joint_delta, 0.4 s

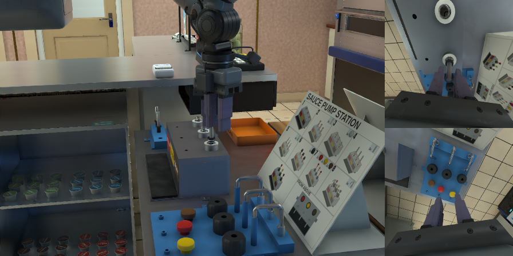R joints 97 68 -109 111 -77 -2 -77, 415 -384 274, 0 0 -100, 49 -87 0, 29. L joints 85 -6 -110 71 -61 6 63, 454 -116 194, -4 -16 -99, 96 -27 0, 25. Torso joints 577. Base. Camera 217 -1286 561, 15 94 -31, 99 -16 -2

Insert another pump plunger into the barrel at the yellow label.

R499499499499502499500500 L522507499522500512516501 T501 B500500500
